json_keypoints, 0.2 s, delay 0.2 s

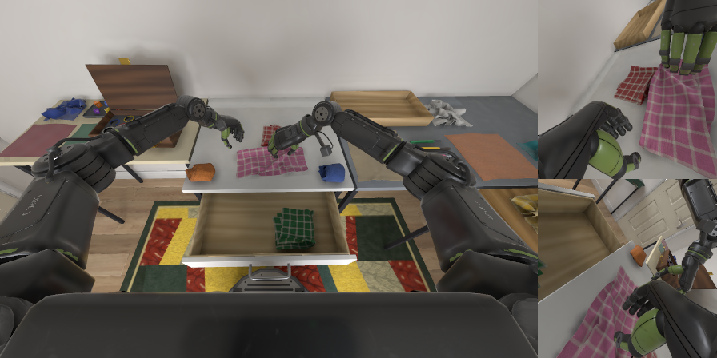R 559 -54 862, 29 5 -96, -17 99 0, 36, tips 15 21 124, 21 73 126, 4 72 125, -13 73 121, -27 75 109. L 623 136 860, -4 -4 -100, -76 65 0, 36, tips 15 -21 124, 21 -72 125, 4 -73 126, -12 -73 121, -27 -75 109. Base. Head 0 55. Camera 96 0 1362, 57 0 -82, 0 -100 0
{"right": {"points": [524.4, -59.3, 976.7, 563.8, -81.2, 862.0, 554.6, -26.1, 861.9], "thumb": [14.8, 21.4, 124.3], "index": [20.7, 72.5, 125.6], "middle": [3.8, 72.0, 125.2], "ring": [-12.9, 73.2, 121.2], "little": [-27.4, 74.6, 109.0]}, "left": {"points": [627.6, 140.9, 979.6, 602.0, 153.8, 859.7, 644.7, 117.5, 859.8], "thumb": [14.9, -21.5, 124.1], "index": [20.9, -72.4, 125.2], "middle": [3.8, -72.5, 125.5], "ring": [-12.4, -72.5, 121.5], "little": [-27.2, -74.7, 108.8]}, "base": [0.0, 0.0, 0.000], "head": [-0.002, 0.961]}

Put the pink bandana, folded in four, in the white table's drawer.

{"right": {"points": [512.5, -18.3, 972.6, 544.4, -42.3, 856.0, 536.6, 13.5, 856.0], "thumb": [15.0, 20.9, 124.3], "index": [20.6, 72.6, 125.6], "middle": [3.8, 72.1, 125.2], "ring": [-12.9, 73.3, 121.2], "little": [-27.5, 74.8, 109.0]}, "left": {"points": [628.6, 131.5, 972.6, 607.6, 151.1, 852.7, 637.9, 104.1, 852.8], "thumb": [15.0, -21.7, 124.1], "index": [20.9, -72.7, 125.2], "middle": [3.8, -72.6, 125.5], "ring": [-12.4, -72.6, 121.4], "little": [-27.1, -74.9, 108.8]}, "head": [-0.004, 0.961]}
